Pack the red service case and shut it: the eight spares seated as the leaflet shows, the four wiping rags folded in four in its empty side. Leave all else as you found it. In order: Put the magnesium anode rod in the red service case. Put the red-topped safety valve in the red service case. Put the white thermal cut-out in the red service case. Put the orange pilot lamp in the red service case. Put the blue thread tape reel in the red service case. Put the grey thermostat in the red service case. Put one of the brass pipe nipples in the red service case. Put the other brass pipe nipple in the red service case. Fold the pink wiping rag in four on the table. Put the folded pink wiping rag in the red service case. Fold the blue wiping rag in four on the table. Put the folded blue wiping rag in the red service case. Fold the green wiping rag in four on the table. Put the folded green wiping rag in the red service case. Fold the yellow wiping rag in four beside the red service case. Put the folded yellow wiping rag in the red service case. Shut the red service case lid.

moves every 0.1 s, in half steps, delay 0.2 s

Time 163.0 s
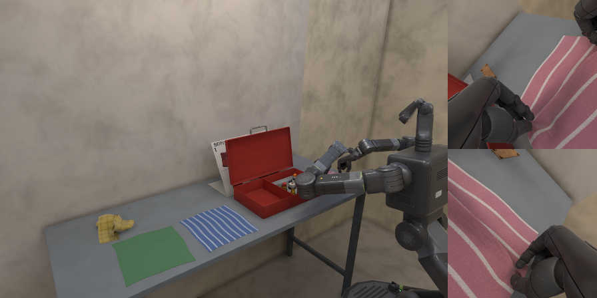C520 R678696672500600500427500568002t515533624i516557626m506544574r490540566l479539560e774652675 L639685641500600500531500405000t514459625i524450626m506449625r490457556l478458551e594661564

R502500499t500505500i501493498
Rt500505500
R500502500t501506500
Rt501503499
R501502498t500502499
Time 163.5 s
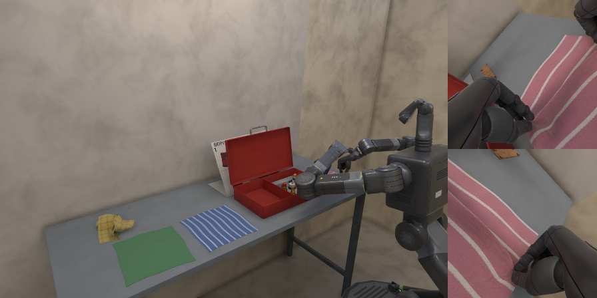C520 R678696672500600500427500568000t515537625i517552626m506544574r490540566l479539560e774652675 L639685641500600500531500405000t514459625i524450626m506449625r490457556l478458551e594661564

R501502498
hold
Rt501507498i501497499l500500499
Rt501512496i501492497m500500498r500500498l500500498
Rt502517494i502487494m500500497r500500497l501500497
Rt502517494i502486494m500500497r500500497
Rm500500497r500500497l501501497
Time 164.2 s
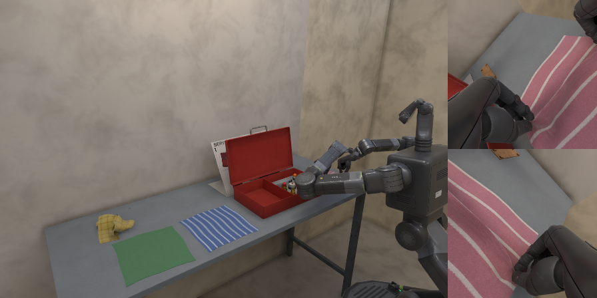C520 R678696672500600500427500568000t514538625i517552625m506544574r490540566l479539559e774652675 L639685641500600500531500405000t514459625i524450626m506449625r490457556l478458551e594661564

Rm500500497r500500497
Rm500500497r500500497l500500498
Rm500500497r500500497l500500498
R501496498m500500497l500500498
R501494498m500500497r500501497l500501498
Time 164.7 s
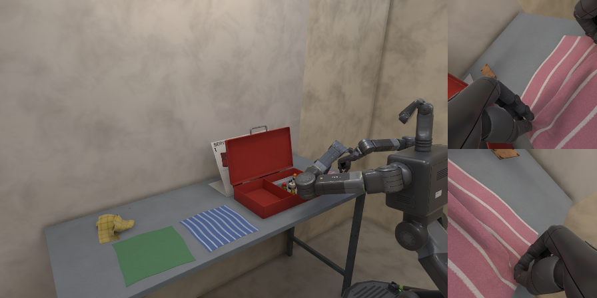C520 R678696672500600500427500568000t513541624i517550625m506544569r490540561l479540555e774652675 L639685641500600500531500405000t514459625i524450626m506449625r490457556l478458551e594661564

R503488497m500500497l500501498
R505482496
R507476496m500501498r499501499l500501499
R509476495r499501499l500501499
R509476495m500501499
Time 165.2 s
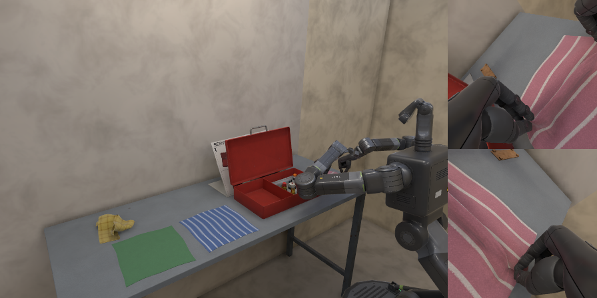C520 R679694671500600500427500568000t513541624i517550625m506544564r491541558l479541552e774651675 L639685641500600500531500405000t514459625i524450626m506449625r490457556l478458551e594661564

R509476495r500501499
R510474497r500502499
R512474497
R512478497
R510482497t503510497i502491497m500501498r500501499l500501499
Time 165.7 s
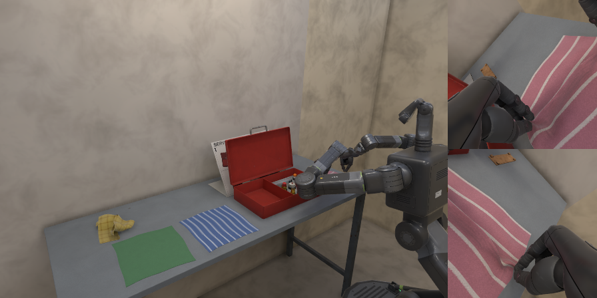C520 R681689671500600500427500568000t513541624i517550625m506545563r490542556l478542551e775648675 L639685641500600500531500405000t514459625i524450626m506449625r490457556l478458551e594661564

R506486498t502503499i501498499m500500499l500500499
Rt502502499i501498499m500499502r500499502l501499501
R501496498m500499504r500498503l501498503
Rm500499504r500498504l501499503
Rm500500503l500499502
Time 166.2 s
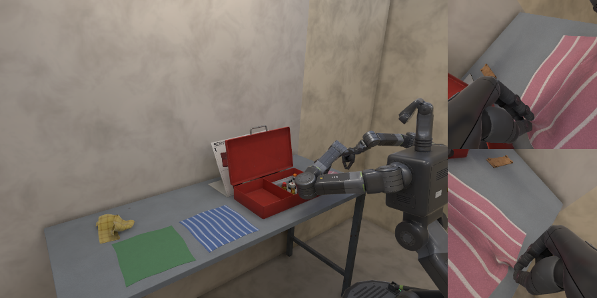C520 R683685670500600500427500568000t514541624i517551625m506545562r490543556l478542551e777647675 L639685641500600500531500405000t514459625i524450626m506449625r490457556l478458551e594661564

hold
Rt501501500i500501501m500499503l500500501
Rt500488502i499514503m500497513r500498505l501500502
Rt500473503i500531503m498513541r499498529l503495515
Rt501455500i503548498m497545553r496527557l501506542
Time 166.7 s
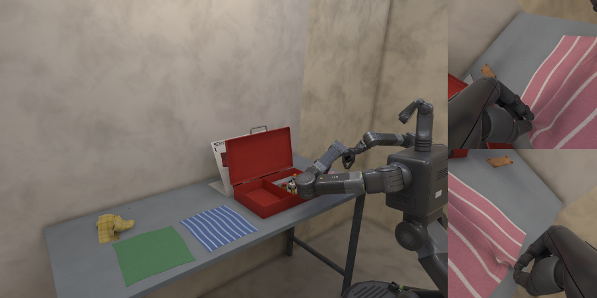C520 R683685670500600500427500568000t514540624i517553626m506543569r490541560l478540554e777647675 L639685641500600500531500405000t514459625i524450626m506449625r490457556l478458551e594661564

Rt501461498i504539497m498560541r494560555l495539551
Rm500543516r498565530l490567531
Rt500487497i502510497m501519502l494553507
Rm500511499r502516498l498525495
Rt500497499m500508500l500508497
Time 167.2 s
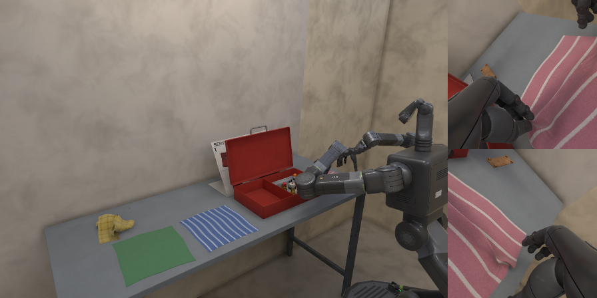C520 R683685670500600500427500568093t515492624i521602625m504597625r486598624l473587609e777647675 L639685641500600500531500405000t514459625i524450626m506449625r490457556l478458551e594661564

Rt501500500i500499500m500501500r500501499l499502500
R499498498t500506501i500490501m500490500r500494499l500494503
R495500497t500511501i500485501m500488500r500489500l500491504
R491502496t500515501i500486501m500488500r500488500l501492504
R489504497t500513500i500488500m500488500r500488500l500491502
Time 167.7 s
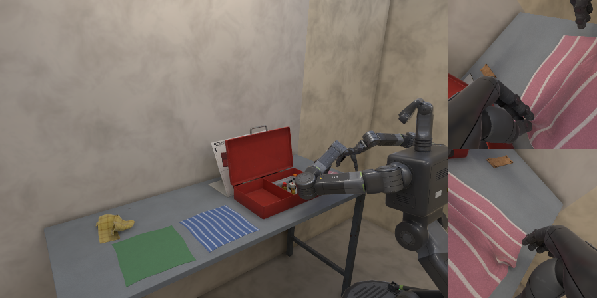C520 R683685670500600500427500568093t515491624i521599625m504599625r487602621l472597606e777647675 L639685641500600500531500405000t514459625i524450626m506449625r490457556l478458551e594661564

R489504497t500513500i500488500m500488500r500488500l500489501
R489504497t500513500i500489500m500488500r500488500l500489500
R488504495t500513500i500488500m500488500r500488500l500493499
R486504496t500511500i500495500m500495500r500489500l500498499
R487506498t500503500i500496500m500495500r500495500l500496500
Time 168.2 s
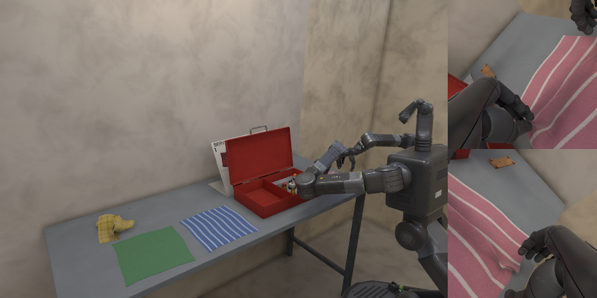C520 R680686670500600500427500568056t515510624i521580625m504582625r487584622l473581610e774648675 L639685641500600500531500405000t514459625i524450626m506449625r490457556l478458551e594661564

R489506497t500502500i500498500r500496500
R491506496m500499500
R493508496t500506499i500495499m500498499
R497510497t500501500i500499500m500499500
R499512498t500505500i500497500m500498500
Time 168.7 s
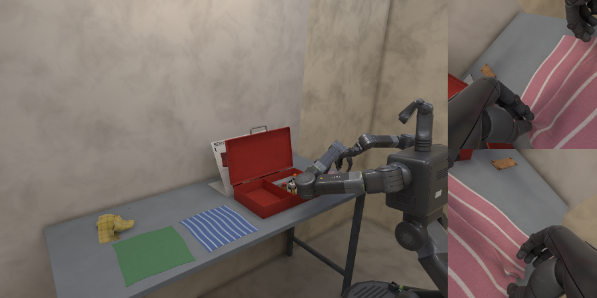C520 R677688669500600500427500568039t515519624i521572626m504573625r487573622l473575609e771649676 L639685641500600500531500405000t514459625i524450626m506449625r490457556l478458551e594661564

R502512499t500499500i500502500m500500501
R502512499t500499500i500502500
R501512498e500500500
R499512498
R499512498
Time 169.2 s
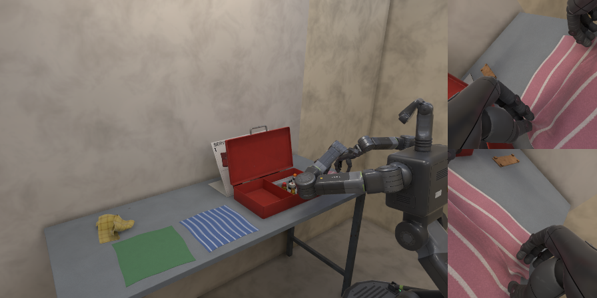C520 R676691669500600500427500568035t515522624i521571625m504572626r487573622l473575609e770651675 L639685641500600500531500405000t514459625i524450626m506449625r490457556l478458551e594661564

R502512499
R501512498
R501508498
R501504498
hold
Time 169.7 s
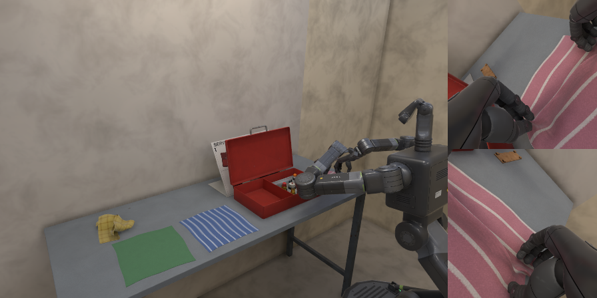C520 R676695669500600500427500568036t515522624i521572625m504573626r487573622l473575609e771651675 L639685641500600500531500405000t514459625i524450626m506449625r490457556l478458551e594661564

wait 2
R500498500
R500500500
R499502498
R501504498
R501506498
